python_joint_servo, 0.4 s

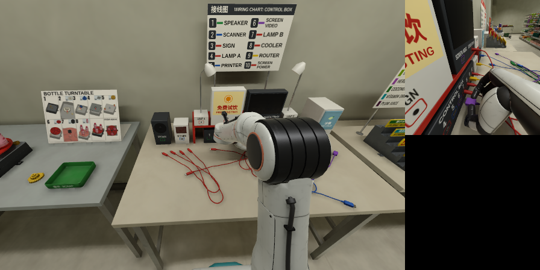R joints -4 19 109 -84 51 145, 730 -109 37, 61 -3 -79, -3 -100 1, 6, tips 23 46 155, 25 83 158, 9 65 87, -15 62 78, -32 61 71. Torso joints 341. Base. Head -3 37. Camera 28 152 622, 80 -4 -60, -5 -100 0
arm.servo_j([-0.062, 0.335, 1.897, -1.463, 0.887, 2.534])
arm.gripper.move(0.006)
arm.move_thumb(0.023, 0.046, 0.155)
arm.move_index(0.025, 0.083, 0.158)
arm.move_middle(0.009, 0.065, 0.087)
arm.move_ring(-0.015, 0.062, 0.078)
arm.move_little(-0.032, 0.061, 0.071)
torso.move(0.341)
base.move(0.000, 0.000, 0.000)
head.move(-0.051, 0.644)

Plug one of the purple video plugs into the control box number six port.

arm.servo_j([-0.066, 0.307, 1.934, -1.466, 0.881, 2.538])
arm.gripper.move(0.000)
arm.move_thumb(0.026, 0.056, 0.152)
arm.move_index(0.027, 0.074, 0.153)
arm.move_middle(0.009, 0.064, 0.088)
arm.move_ring(-0.015, 0.061, 0.079)
arm.move_little(-0.031, 0.060, 0.072)
